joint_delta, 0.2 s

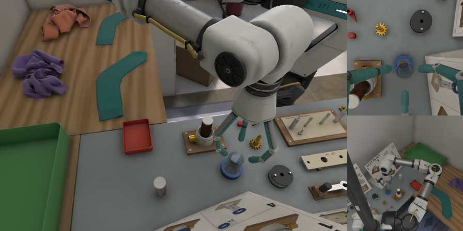R joints 109 32 -93 111 -80 86 -121, 441 -4 117, 3 7 -100, 95 32 5, 56, tips 0 -34 200, 29 17 199, -30 17 200. Torso joints 262. Camera 741 29 593, -48 -37 -80, -61 80 -1

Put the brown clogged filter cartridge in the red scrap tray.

R510605548570514463531500t500501500i500500500m500500500
